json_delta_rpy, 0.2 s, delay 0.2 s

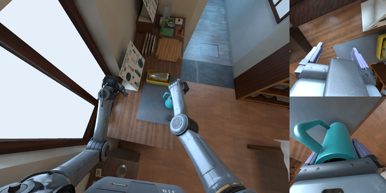R 565 -217 1026, 0 0 -100, 68 -73 0, 90. L 489 231 1146, 0 0 -100, 83 -56 0, 94. Base. Camera 216 6 1887, 36 4 -93, 11 -99 0

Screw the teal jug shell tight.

{"right": {"position": {"x": 0.3, "y": -0.2, "z": -0.3}, "rotation": {"roll": 0.0, "pitch": 0.0, "yaw": -7.4}, "grip": 0.85}}
